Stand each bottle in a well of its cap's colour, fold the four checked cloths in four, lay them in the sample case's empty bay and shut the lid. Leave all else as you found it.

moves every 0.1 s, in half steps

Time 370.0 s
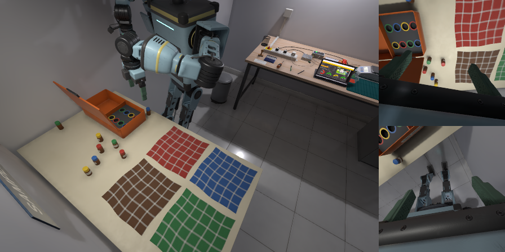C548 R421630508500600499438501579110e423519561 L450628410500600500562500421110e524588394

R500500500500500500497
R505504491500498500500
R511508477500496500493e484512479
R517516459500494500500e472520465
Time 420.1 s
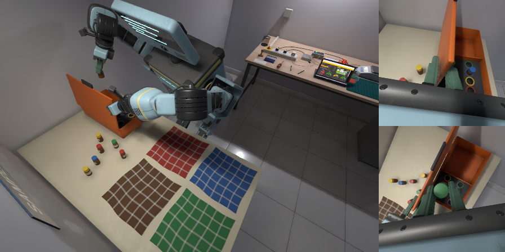C548 R402617435458591496489500599026e391583505 L410652409425550544554508583014e508588348

R520520514500504500500 L486500480516500489500
R518526513501504498500 L489500480515500490500
R516528512501504498500e490516494 L488500481517500491500
R514530508500504500500e488518493 L488502481516500489500
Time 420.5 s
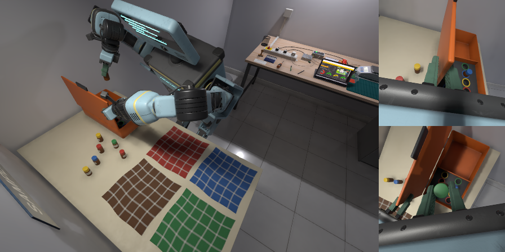C548 R406622438458591497492500600026e390584505 L408652405429550549555496584014e507589347

R510530506500504500500 L486504480516500489500
R509530508500504500500 L487504483515500490500
R509530508 L490506482515500490500
R507526504500502500500 L491504483512500491500
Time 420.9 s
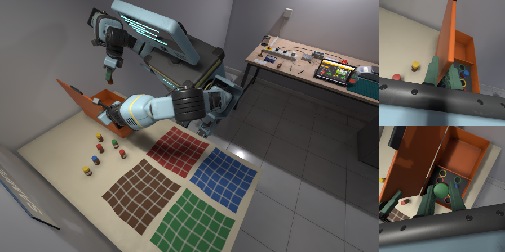C548 R408629439458591498495500600026e389587504 L405653401433549556554480582014e506590348

R505520503 L492504486510500494500
R503516502500502500500 L493502491508500495500
R502512501 L494502494505500496500
hold
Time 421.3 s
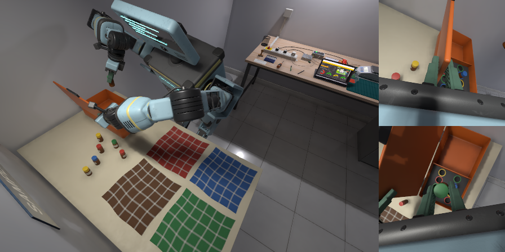C548 R408633440458591499496500600026e388588504 L403653399435549558553474581014e504590349

hold
hold
R503508495 L511496493500500500521
R508518491 L523492485502500501526
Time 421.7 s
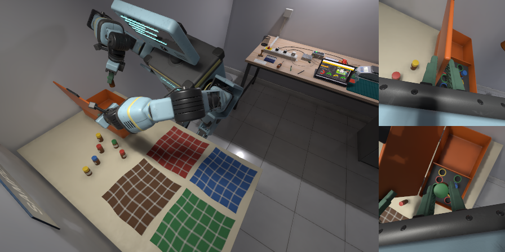C548 R409634439458591499496500600026e388588503 L405653398435549558553474581026e505590348

R511528486 L533488475
R511536481 L542486469500500500513
R510542478 L545488466498500499500
R509546480 L546492465495500497500e549484487
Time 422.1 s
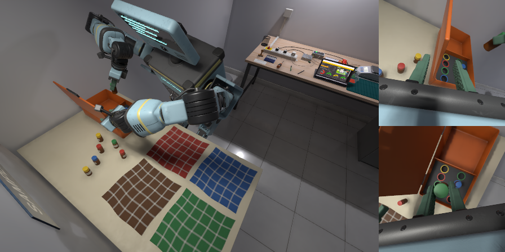C548 R411642435458591499496500600026e387589497 L414651391435549558553474581046e514588344

R506548482 L544504461484502495500e540474498
R503548483 L540514459475504492503e529462515
R500548484 L535524460468504491500e516460524
R498548483 L531532463467502490500e506466525
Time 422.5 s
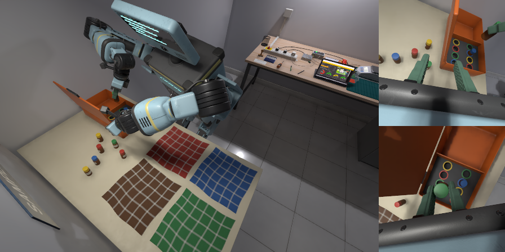C548 R412653431458591499497500600026e385593491 L423654383439563549554487583049e521581346

R496546484 L523534465468502491500e495470527
R496548484 L516538470469504489500e484474530
R496548484 L509542477472504484500e466476538
R495548485 L503544483476500477500e453478544
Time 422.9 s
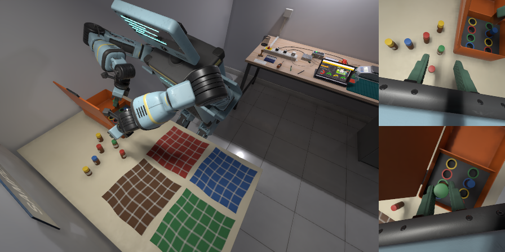C548 R411663427458591499497500600026e384598486 L426662377447578535555500584049e518576352

R494550487 L501550487480500474500e448492537
R496550491 L502558489481500473500e447508527
R498550492 L503562488481500473500e446516521
R499550497 L502562489483500474500e447522520
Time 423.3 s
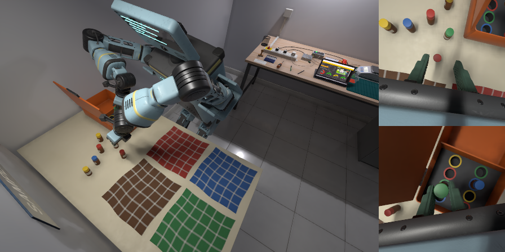C548 R410674425458591499497500600026e383603481 L426675374465591523555500583049e507576359

R500548500e496522486 L502562492485500477500e450526514
R500548500e496520486 L501560498489498484500e456532507
R500540500 L496550502493498491500e469532498
R502534501 L492542505498500496500e477532491
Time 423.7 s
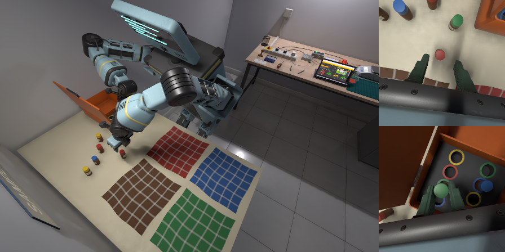C548 R410684426458591499497500600026e382608478 L426687374474595516554500584049e498583360

R500524500 L492528505e486524492
R500518500 L494520506e490518494
Le495510497
R500502500 L497502501
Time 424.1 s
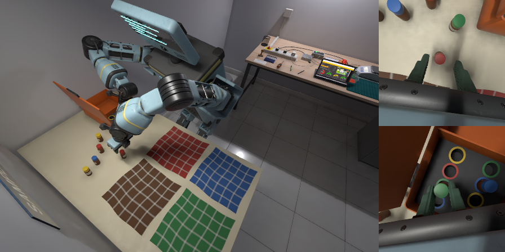C548 R410687425458591499497500600026e382611477 L425691374475595516555500584049e495587359

R500500500
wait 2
R498504499
R496508500
R496510500
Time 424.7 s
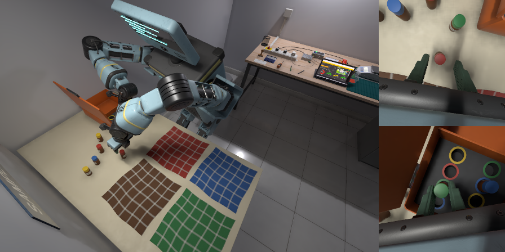C548 R409688425458591499497500600026e381611477 L425691374474595516555500584049e495587359

R500510500
R502512501
R500512500
R500512500
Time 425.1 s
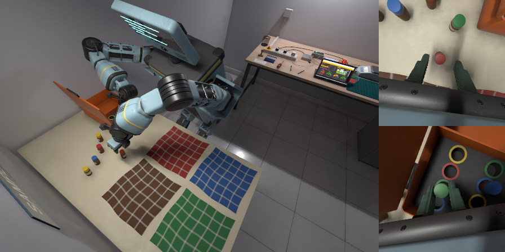C548 R409690425458591499497500600026e381613477 L425691374474595516555500584049e495587359

R500510500
R500510500
R500512500
R500512500
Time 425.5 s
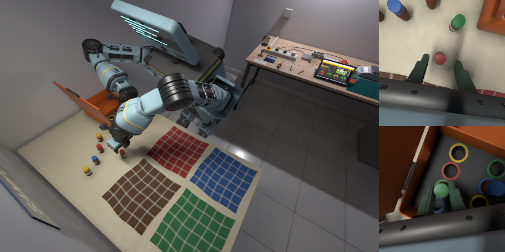C548 R409693425458591499497500600026e381614476 L425691374474595516555500584049e495587359

R500510500
R500510500
R500512500
R500512500
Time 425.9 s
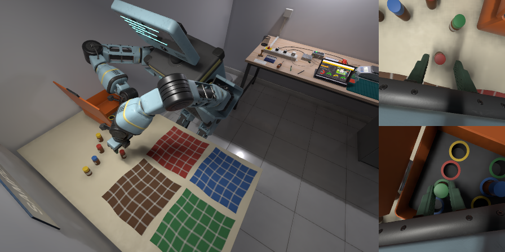C548 R409695425458591499497500600026e381616475 L425691374474595516555500584049e495587359

hold
R500500500
hold
hold
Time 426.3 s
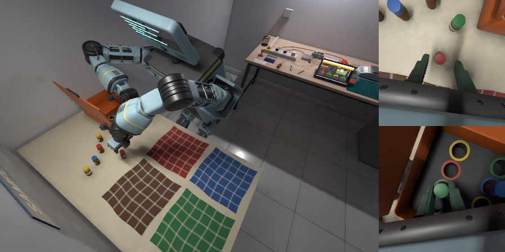C548 R409696425458591499497500600026e381616475 L424691374474595516555500584049e495587359

hold
hold
hold
R500500500500500500514
hold
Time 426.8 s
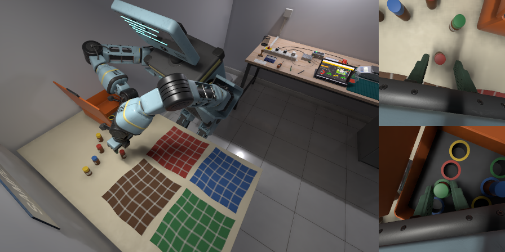C548 R409696425458591499497500600039e381616475 L425691374474595516555500584049e495587359

hold
hold
R502494501
R503478499
R505456499
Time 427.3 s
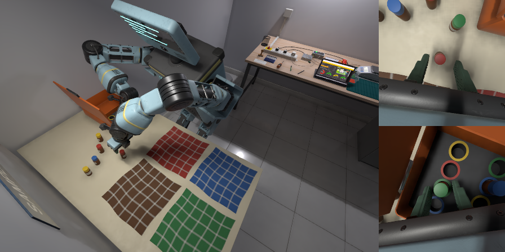C548 R409694425458591499497500600040e381615476 L424691374474595516555500584049e495587359

R507436500
R508422502500496500503
R507416504500488500500e509444528
R507412509500482500500
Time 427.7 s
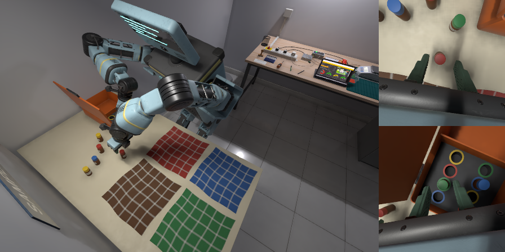C548 R411678426458591497492500600043e382606480 L424691374474595516555500584049e495587359

R506410513500482500500
R504412514500482500500
R501412510502480501500
R498412503502480501504
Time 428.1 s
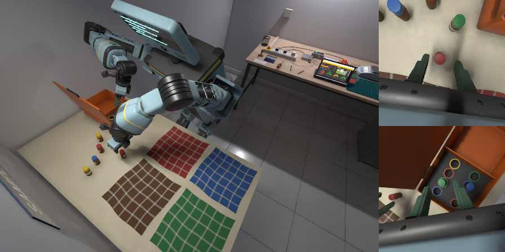C548 R412658429458590490478500597043e384597490 L424691374474595516555500584049e495587359

R494412499501478498500e511468544
R488412493501476498500
R482412487501476498500
R475416483501478498500
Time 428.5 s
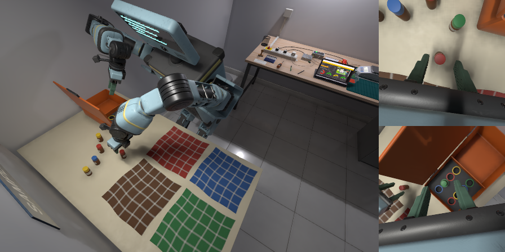C548 R410641428461591484463500593047e386591499 L425691374474595516555500584049e495587359

R471420478500476500500
R464426474500474500503
R456438472501470498500e502498508
R448454467504468498500e498504503
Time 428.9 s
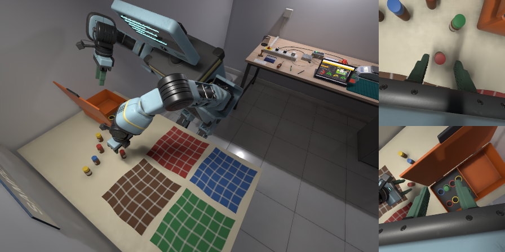C548 R404624423466591478446500584050e386590502 L425691374474595516555500584049e495587359

R438468459503466499500e493512496
R433478456503466499500e491516488
R431484455503470499500e492514482
R434488459501474498500
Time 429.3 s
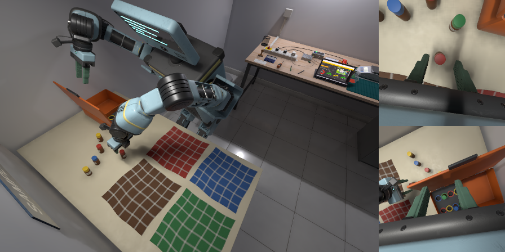C548 R388616413474592472425500566050e385593499 L424691374474595516555500584049e495587359

R442494464500478500500
R454496471500484500500
R467498478500488500500
R478500487500492500500
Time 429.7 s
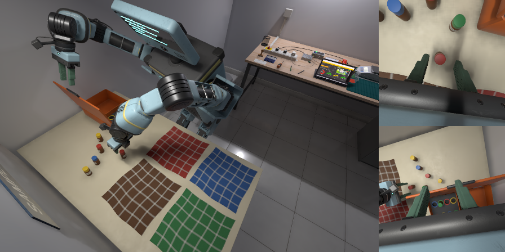C548 R378615407479593469418500557050e384595494 L424691374474595516555500584049e495587359

R490500494
hold
hold
hold
hold
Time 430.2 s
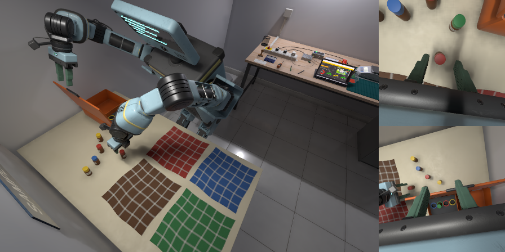C548 R376615406480593468416500554050e384596494 L425691374474595516555500584049e495587359

L498514499e499514490
L497528498500500500497e493528484
L497538498e490536482
L498540499e490534485
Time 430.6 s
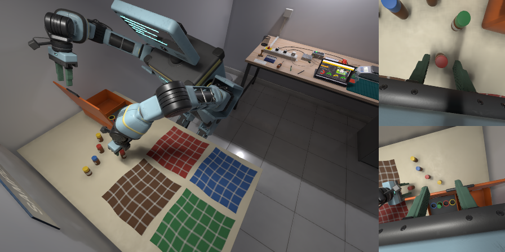C548 R376615406480593468416500555050e384596494 L424697374475595516555500584046e494592356

L500536500e494528487
L500524500e495518492
L500512500e499510495
Le498504499
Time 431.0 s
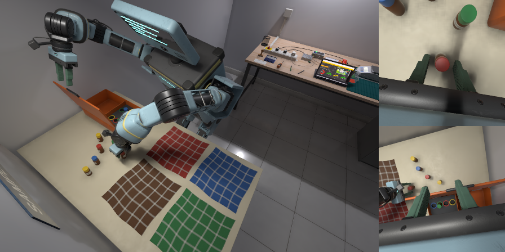C548 R377615406480593468416500555050e384596494 L424702374474595516555500584046e493597354

hold
L500500500500500500496
hold
L500500500500500500496
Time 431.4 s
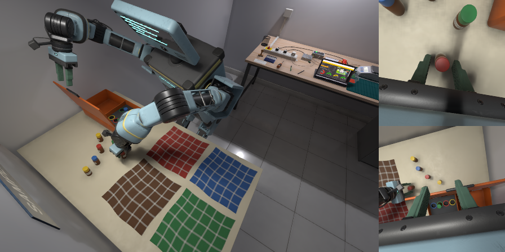C548 R376615406480593468416500555050e384596494 L424702374474595516555500584039e493597354

L500500500500500500496
L500500500500500500496
L500500500500500500496
L500500500500500500496
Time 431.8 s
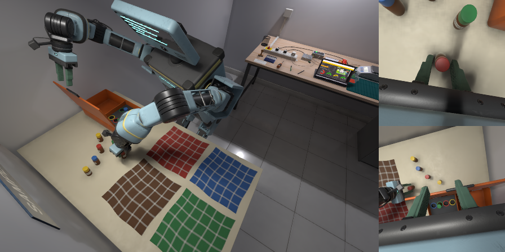C548 R376615406480593468416500555050e384596494 L424702374474595516555500584031e493597354

L500500500500500500496
L500500500500500500496
L500500500500500500496
L500500500500500500496
hold
L500500500500500500496
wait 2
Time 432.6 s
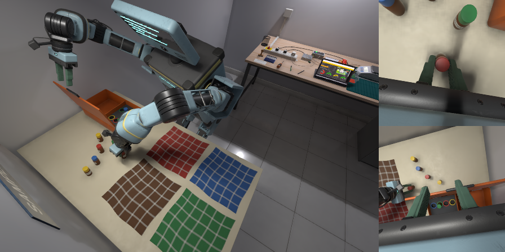C548 R376615406480593468416500555050e384596494 L424702374474595516555500584026e493597354

Le504506493
Le512516479
Le516528470
Le520532466
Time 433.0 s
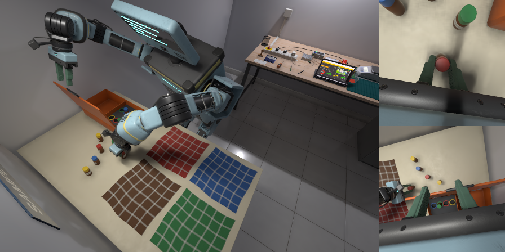C548 R377615406480593468416500555050e384596494 L424702374475595516555500584026e495600350

L498500499e520538466
Le519542467
Le522546467
Le520548470
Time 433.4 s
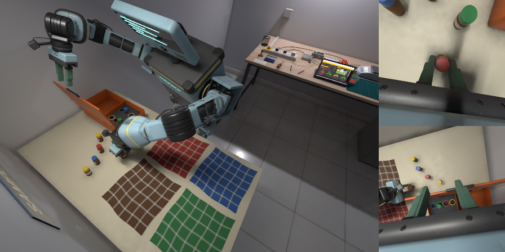C548 R376615406480593468416500555050e384596494 L424702374475595516555500584026e499609343

L500498500e518548473
Re500500500 Le520554474
Le520554477
L500502500e518560481
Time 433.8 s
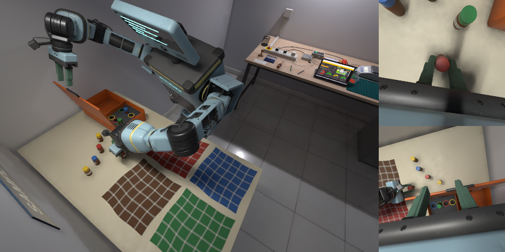C548 R376615406480593468416500555050e384596494 L424702374475595516555500584026e503620338

Le515558486
Le516562489
L501490498e518542490
L508476495
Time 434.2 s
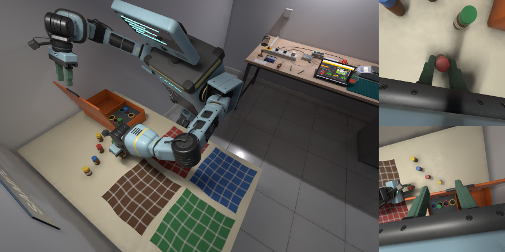C548 R376615406480593468416500555050e384596494 L424701374475595517555500584026e507632335

L512454495
L514434496
L517426507
L519428523500500500500
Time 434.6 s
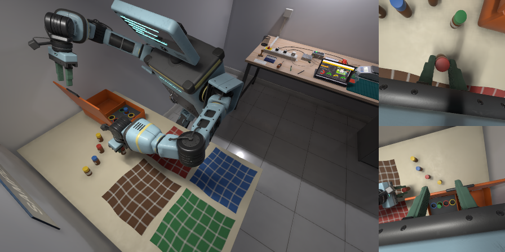C548 R377615406480593468416500555050e384596494 L427688374474595516555500584026e510626333

L523440544
L526456562
L526470574e487468511
L521476579
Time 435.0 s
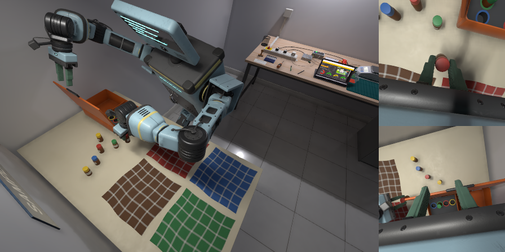C548 R377615406480593468416500555050e384596494 L432678386474595516555501584026e510619334

L513480584
L508484586
L503486585
L500490586
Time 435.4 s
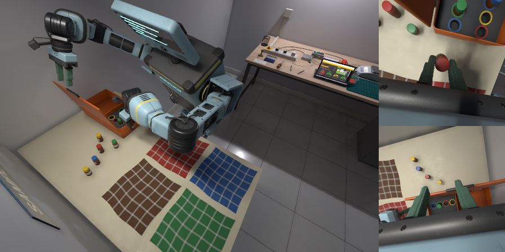C548 R376615406480593468416500555050e384596494 L434674402474595516555501584026e501614340

L496496586
L490498587
L487500585e445486554
Re502496501 L484504583
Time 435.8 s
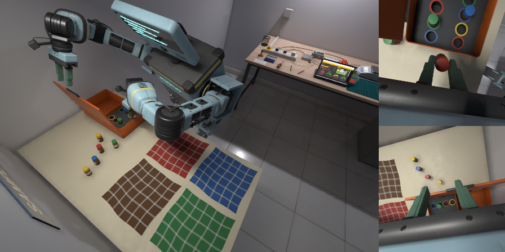C548 R376615406480593468416500555050e384596493 L433673423475595516555500584026e489612351

L483516576
L482528562502500501500
L488544540
L493550517
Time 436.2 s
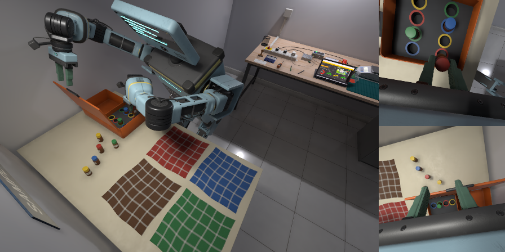C548 R376615406480593468416500555050e384595494 L429679436475595516555500584026e479613361

L497546505
L501536503
L502520501
L501508498
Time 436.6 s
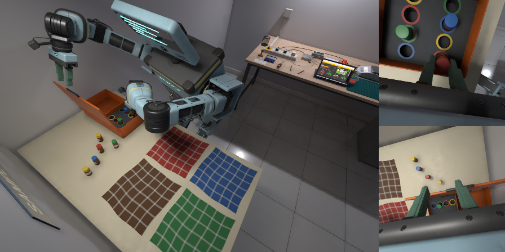C548 R377615406480593468416500555050e384595494 L429687437474595517555500584026e478618362

hold
L500500500
hold
L499502502
L499508502
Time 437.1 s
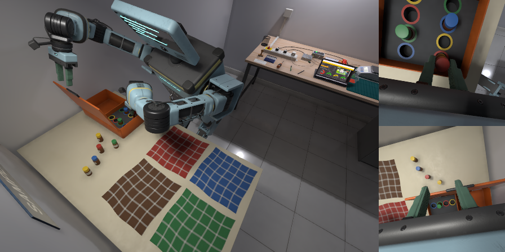C548 R376615406480593468416500555050e384595494 L429688437474595517555500584026e478618362

L499510502
L500510500
L500512500
L500512500
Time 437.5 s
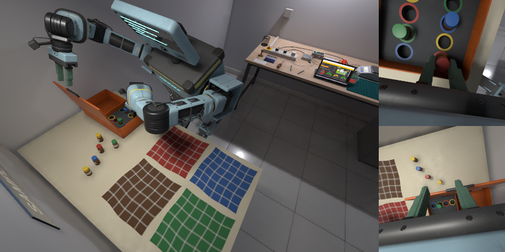C548 R376615406480593468416500555050e384595494 L429690437474595517555500584026e477620362

L500510500
L500510500
L500512500
L500512500
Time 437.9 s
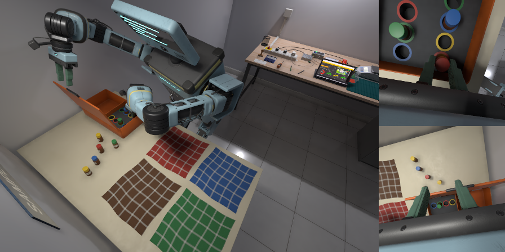C548 R376615406480593468416500555050e384595494 L429693437475595517555500584026e477621362

L500512500
L500512500
L500512500
L501510498
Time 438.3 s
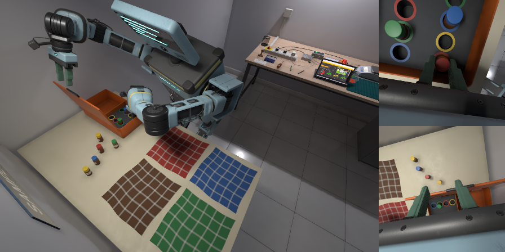C548 R376615406480593468416500555050e384595494 L429695437475595517555500584026e477623363

L500510500
L500500500
hold
hold
hold
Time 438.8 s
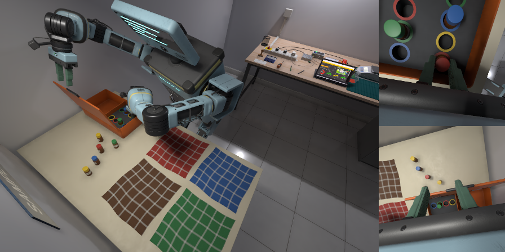C548 R376615406480593468416500555050e384595494 L429696437474595517555500584026e477623363

hold
hold
L500500500500500500514
hold
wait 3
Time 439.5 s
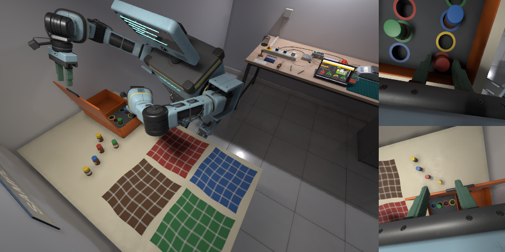C548 R376615406480593468416500555050e384595494 L429696437474595517555500584040e477623363

L503486499
L503470499
L505450496500500500503
L511434490500500500504
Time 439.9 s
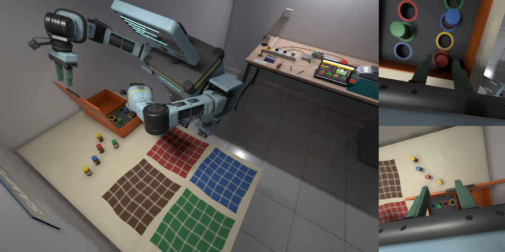C548 R376615406480593468416500555050e384595494 L429689437474595517555500584043e478620362

L517442471505500508500
L520460447510502515500
L517474429511502516500
L514482420510502515500e578506427
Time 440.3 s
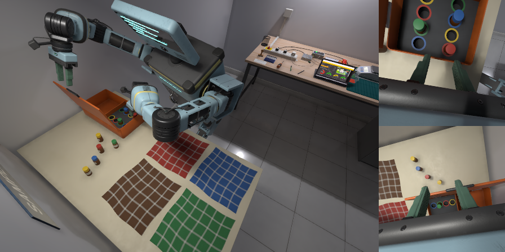C548 R376615406480593468416500555050e384595494 L433680429468592521555500583044e489617349

L508490419510500515503e581510434
L504492419511500513500e585514439
L496494416509502512500
L486498417508502514500
